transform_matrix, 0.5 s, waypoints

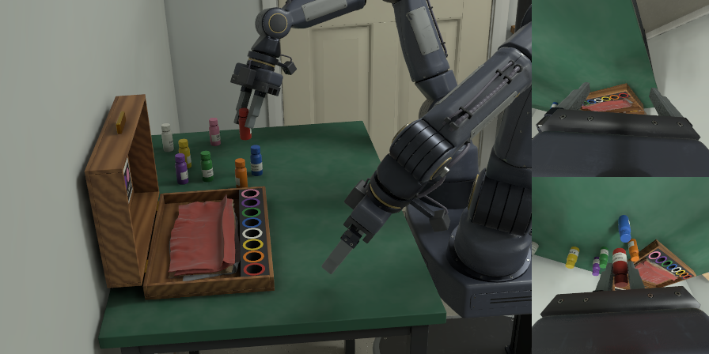R 531 -146 135, 35 33 -88, -68 73 0, 25. L 374 349 110, 45 -27 -85, 52 85 1, 110. Base. Camera 508 1302 734, -1 -89 -46, -100 4 -6
right matrix: -0.642 -0.684 0.347 0.531 -0.600 0.729 0.329 -0.146 -0.478 0.003 -0.878 0.135; gripper: 0.025
left matrix: -0.729 0.519 0.447 0.374 0.446 0.855 -0.266 0.349 -0.520 0.005 -0.854 0.110; gripper: 0.110
base: 0.000 0.000 0.000

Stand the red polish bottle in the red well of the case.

right matrix: -0.476 -0.839 0.263 0.527 -0.737 0.544 0.400 0.059 -0.479 -0.003 -0.878 0.133; gripper: 0.021
left matrix: -0.729 0.519 0.447 0.374 0.446 0.855 -0.266 0.350 -0.520 0.005 -0.854 0.110
